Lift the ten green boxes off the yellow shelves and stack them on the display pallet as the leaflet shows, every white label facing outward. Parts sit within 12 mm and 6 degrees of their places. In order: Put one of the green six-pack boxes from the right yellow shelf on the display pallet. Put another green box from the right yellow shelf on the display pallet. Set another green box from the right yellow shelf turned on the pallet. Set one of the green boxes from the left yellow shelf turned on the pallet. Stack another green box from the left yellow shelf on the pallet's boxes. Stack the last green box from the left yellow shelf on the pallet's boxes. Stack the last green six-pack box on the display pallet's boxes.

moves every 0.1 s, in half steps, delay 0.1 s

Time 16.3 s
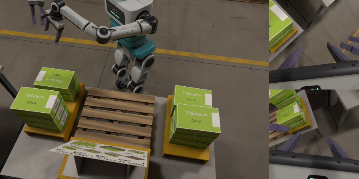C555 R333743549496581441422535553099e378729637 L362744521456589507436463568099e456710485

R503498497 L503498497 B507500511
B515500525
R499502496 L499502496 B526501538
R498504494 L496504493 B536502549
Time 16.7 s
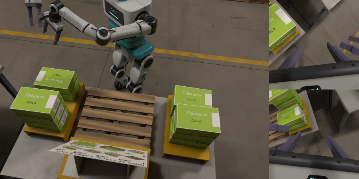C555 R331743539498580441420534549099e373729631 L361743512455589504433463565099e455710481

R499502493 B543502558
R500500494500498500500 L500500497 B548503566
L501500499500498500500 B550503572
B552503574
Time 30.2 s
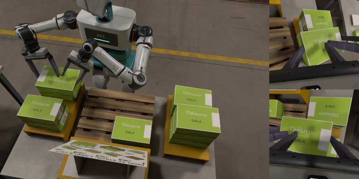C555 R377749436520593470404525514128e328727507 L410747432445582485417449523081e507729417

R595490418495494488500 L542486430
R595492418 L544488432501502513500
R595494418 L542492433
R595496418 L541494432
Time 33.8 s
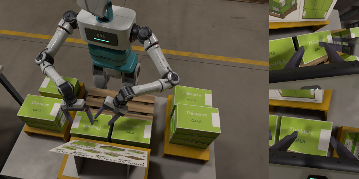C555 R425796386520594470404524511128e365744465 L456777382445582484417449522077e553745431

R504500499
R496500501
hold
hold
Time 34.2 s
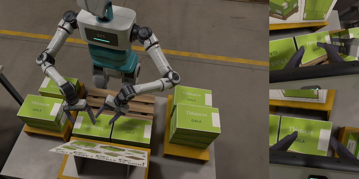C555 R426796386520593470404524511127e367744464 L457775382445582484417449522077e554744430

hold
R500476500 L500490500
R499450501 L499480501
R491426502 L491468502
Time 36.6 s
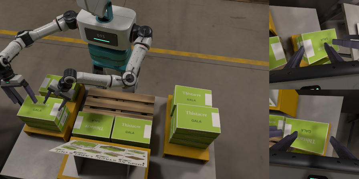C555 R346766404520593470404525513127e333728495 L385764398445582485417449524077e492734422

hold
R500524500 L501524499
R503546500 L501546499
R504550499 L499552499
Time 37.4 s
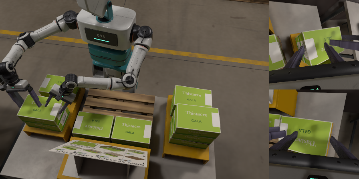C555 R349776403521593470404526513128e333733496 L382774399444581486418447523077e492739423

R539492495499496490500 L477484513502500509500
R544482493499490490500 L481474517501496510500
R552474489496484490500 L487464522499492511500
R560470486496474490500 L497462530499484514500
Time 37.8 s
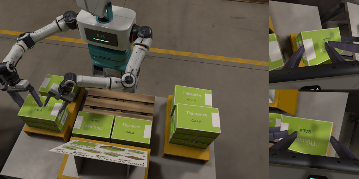C555 R350775403521593471404526512128e333733495 L382774399445582484417448521081e491739423

R569476487496468490500 L508470536501476513500
R577482487498462489500 L514478536501470513506
R579486489498460489500 L514480533499468514500
R580486490498460489500 L514482531499466514500
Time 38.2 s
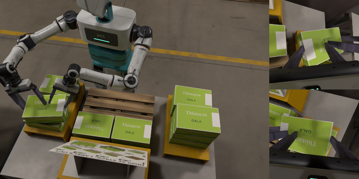C555 R358772401527593476404525490128e336731490 L390770404451582472414449503081e494739422

R581486492501460489500 L512482529499466514500
R581488495501460489500 L513482526498466515500
R582490496501460489500 L513482523496464514500
R581492500501458489500 L511484522495464515500e491500502
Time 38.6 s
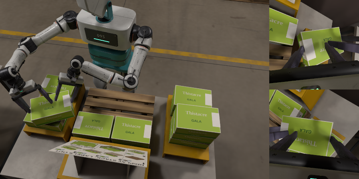C555 R368771399532593484410525465128e340730483 L398769410460582460416449480081e495741422

R581492500503458489500 L512486519495464515500e490486498
R581492503503460489500 L510486515494464514500e487478498
R580492506505462490500 L511486512495464512500e483474499
R570494510505466490500 L507486507494468514500e483470499
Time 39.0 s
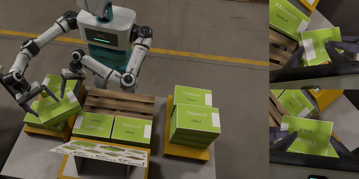C555 R377771397535593492421525444128e347729475 L404769416470582452423449461082e491738423

R563494511505472490500 L503488500492474512500e486474499
R546494513506482489500 L495488491491484511500e493482498
L488488487
R526496514
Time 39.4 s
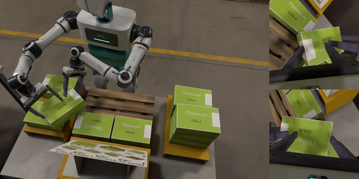C555 R385770397536593498432525431128e352728470 L408769420479583448432449447081e488733423

R526496514506496492500
hold
B496500506
B491500518
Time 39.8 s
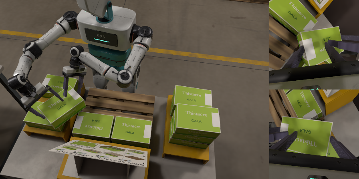C555 R385771396536593498432525431128e352728470 L408769420479583448432449447081e487733423

B484500531
R529492517 L491486481 B478499543
B473499554
B469498562
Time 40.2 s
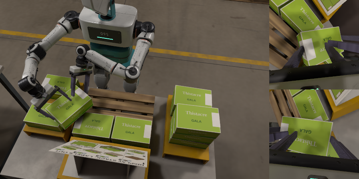C555 R398771396536593501438525426128e358728467 L419769422483583446436449442081e498733431

R524494518 L490488480 B466498568
L491488481490496509500 B463497573
L493486480 B462497576
R520494522 B462497576
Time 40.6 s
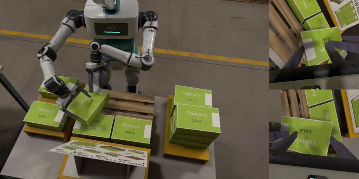C555 R432770401535593510457525413128e375728461 L447769431497583444452450428081e518733455

B463498573
L493488477 B466498569
B469498563
L494488476486498505500 B473498554
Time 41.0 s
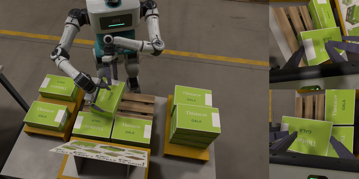C555 R462770413532593517477525406128e394728458 L470769445509583445469450419081e535733484

B478499543
R510496526 B484500532
B491500520
R507498526 L499488474
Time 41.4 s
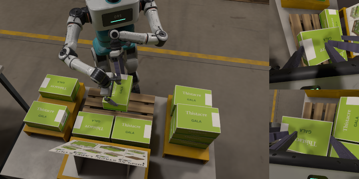C555 R478770422530593520489525404128e406728459 L481769455515583446479449416082e542733505

R506496524 L497488473
R506496524
L500488476
hold
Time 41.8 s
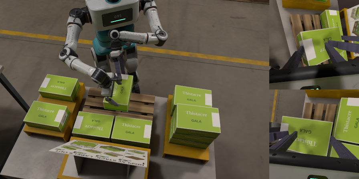C555 R478770422530593521489525404128e406728459 L481769455516583446479450416081e542733506

hold
R508496527
R507498534 L500490482
R506508540 L499500487
R508544539 L499536484
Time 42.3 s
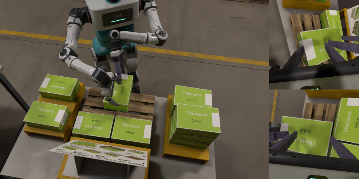C555 R478771422530593520489525404128e406728459 L481769455516583446479449416081e542733506

R511580533 L500572479
R511594530 L501582475486500502500
R511586530 L501572475
R510564532 L501552475
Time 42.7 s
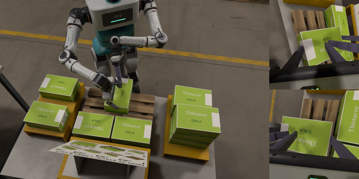C555 R478785424530593520489524404128e403736461 L481784456516583446479450416082e543741508

R510544529 L500532476
R507524520510498499500 L501516483487500501500
R504510510506500500500 L503506492493500501500
R501502501503500500500 L503502497496500501500
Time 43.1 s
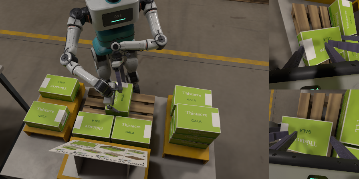C555 R478796424530593521489525404128e404740462 L481795457516582446479449417080e544746510

R498496494503500500500 L503504500499500499500
R499470493
R499442496501500499500 L500502497
R499428496 L498500486
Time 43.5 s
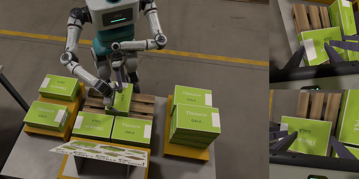C555 R477794423530593521489525404127e404739462 L481795457516582445478449417077e544746511

R498430491 L496500471
R498442486 L495498461
R498456486 L497498460
R499476493
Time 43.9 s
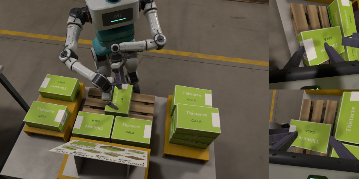C555 R477779421530593521489525404127e406732460 L481795453516583446478450416078e542745510

R500492497 L500496492
L500480500
L501458501e503476492
L500438500
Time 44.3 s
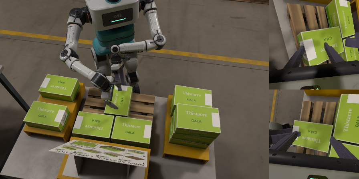C555 R477776420530593521489525404127e407730460 L480794451516582445478449417077e541744509

L500428500
L499430501
L500442500
L500468500
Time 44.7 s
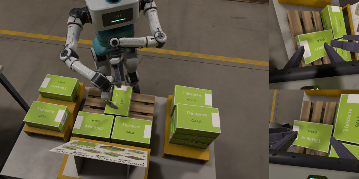C555 R477776420530593521489525404127e407730460 L480779451516582445478449417077e541737507

L500490500
hold
hold
B500500499
B498500492
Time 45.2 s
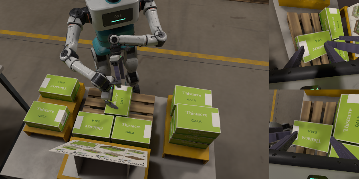C555 R477776420530593521489525404127e407730460 L480775451516582445478449417077e541735506

B495500479
B490500464
R496498501 B487501450
B484501440
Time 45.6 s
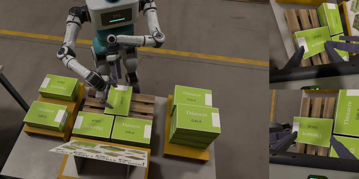C555 R467776421531593519483525405127e400730465 L473775452513582444474449418077e536735504

R499500501 L499500501 B482501433
B481501430
R499500501 B481501429
L500498500 B482501432
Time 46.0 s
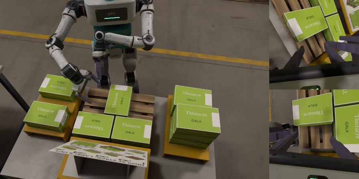C555 R436776430534593513465525410127e378730487 L447775459502582443458449425077e520735498

B484501439
B487501449
B490501461
R503500497 B494500475
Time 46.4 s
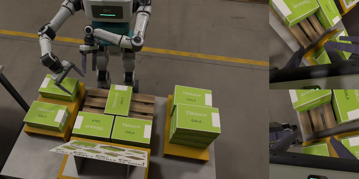C555 R408776445536593506449525418127e362730511 L425775471491582443445449434077e503735495

L501502499 B498500489
R503500497 L503502497 B507500496
B519500494
B533500487
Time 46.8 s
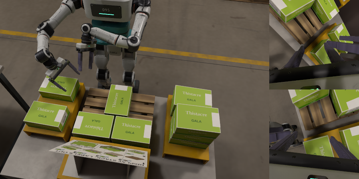C555 R402776448536593504445525420127e359730516 L420775474488582444442448437077e499735493

B545499482
B553499478
R499502499 B559498476
B561498475
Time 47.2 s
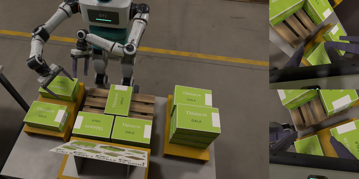C555 R392776433536593502441525423127e353730503 L411775457485582444439448440077e492735474

L497500500 B561499475
L499500501 B556499476
B549499480
B539499484
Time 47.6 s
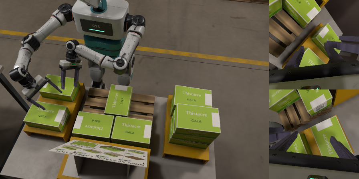C555 R377776412537593500435525428127e342730485 L397775435481582446434449445077e479735445

L501498501 B527500489
B513500494
hold
R503496503
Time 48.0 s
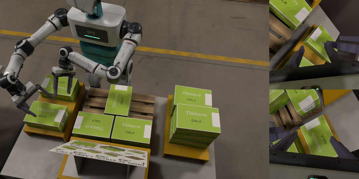C555 R368777402537593499433525430127e337730477 L390776425479582447432449447077e472735432

hold
hold
hold
hold
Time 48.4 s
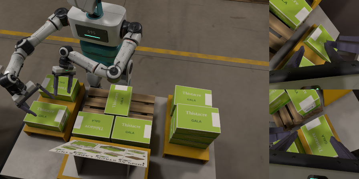C555 R369776403536593498433525430127e337730477 L390775425479582447432449447077e472735433

R497498500500502500500 L500498500500502500500
R490492495501510499500 L500492492503510500500
R481484493501518499494 L501486480506518500505
R472484493503526497500 L500488470508526500500
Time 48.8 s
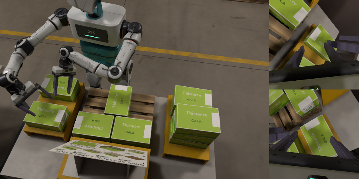C555 R367775403537593497430526434127e337730477 L390774424477583449430449450077e474735432

R465490494502532496489 L498492467511532501508
R461496495502534496500 L495496464510534499500
R461498495502534496496 L494498463510534499503
R462498496502534496500 L491500463511534498500
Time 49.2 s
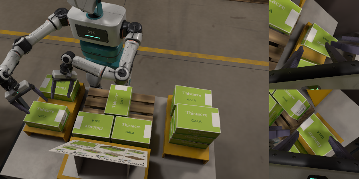C555 R360773401538592490417529453112e333729481 L390773417466586462419453465088e483734429

R463500501502534496496 L491502463511536498503
R461502505502534496500 L488502462511536498500
R463502506502536496495 L487504461510534496503
R464506508500534494500 L482506462507534496500
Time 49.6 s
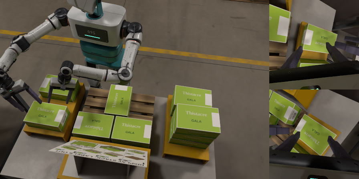C555 R353773401537591482409532473108e328730486 L388773409461589478412457481091e487733427

R467512511500534494496 L481512463507536496503
R468522512500534494500 L479522465509536495500
R471534512499532496500 L479536468506532495500
R478548511500522497500 L483552475504524496500
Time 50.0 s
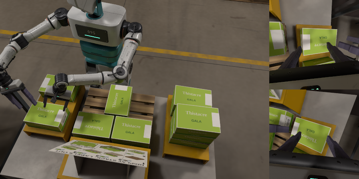C555 R344777404534590472407536501099e322733495 L383777400461592497408461504097e480730429

R488554508500514497500 L490558485503514497500
R496538504 L496540493499506499500
hold
hold
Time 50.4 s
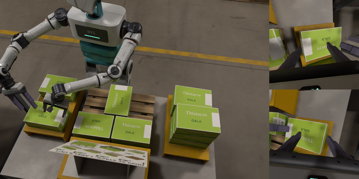C555 R342786405533589468408537509099e320738501 L381786398463593502408463513097e472732432

hold
R501524499501502501500 L502524496500502500500
R503546500 L502546496
R506550500500502500500 L497550497500502500500
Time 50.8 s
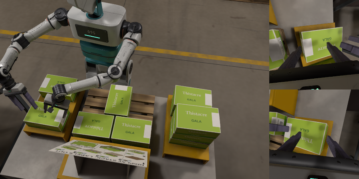C555 R342789405532589469407537510099e320739501 L382789397463593502408463513097e473733432

R510540499 L492538500500502500500
R521520497499502499500 L483520505501500501500
R531504496499500496500 L473502508501500504500
R533492495499500493500 L468490510501500507500
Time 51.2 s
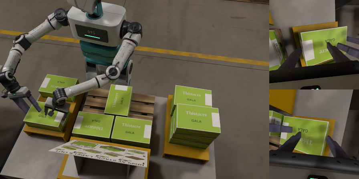C555 R345795405532589468408537511100e321742501 L379796398462592503409462514097e470736434

R537486496499498490500 L465482512501500510500
R540470494498496489496 L465466512502500511500
R539450492 L466446516501500513500
R537426494496492490500 L469422522501498513500
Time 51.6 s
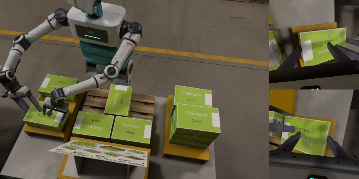C555 R346793405532589468408538512103e321742501 L378794397463593503408463513101e468735434

R538412498496486490500 L470408529501494513500
R540410502495478488500 L473408542502484514507
R541418509496470487500 L477416555502474514500
R542434514496464487500 L479432561502468514500
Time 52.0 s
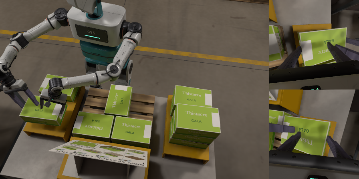C555 R346778407534590472407537504102e320736499 L379778402463593498407463505101e471729432

R543452515496460487506 L479448564502468514500
R543468518499460487500 L479464561501466516500
R544476520499460487500 L480470558499466514500
R544480522499460487500 L478474557499466514500
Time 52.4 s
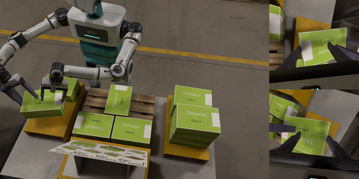C555 R347770410540590481409537480102e321732495 L380771413464593489409463482103e477727429

R544486525502460487500 L478478554499464514500
R544488525502462487500 L479482551496462514500e483510507
R544492528502462487500 L479484548496464514500
R544494531503460489500 L477486547496464514500
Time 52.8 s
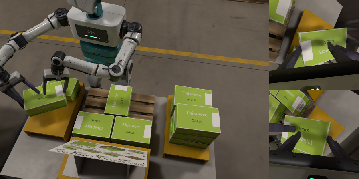C555 R350768414544590491417536458103e323730492 L381770426468593481416463460103e475727430

R543494534506460489500 L478488544495462512500
R543494534506462489500 L478488538495460512500
R542494535506464489500e509492486 L478488536494462514500
R539496535506466489500e505486490 L480488526492466512500
